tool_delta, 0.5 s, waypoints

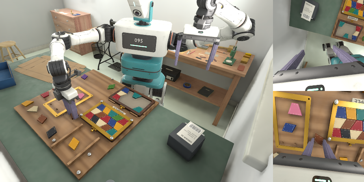R -302 574 551, 0 100 0, 76 0 -65, 38. L 257 341 647, 0 100 0, -96 0 27, 128. Base. Camera 602, 1 61 79, 100 -2 0

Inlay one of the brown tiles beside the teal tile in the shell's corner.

R517510470500500512497 B500500500
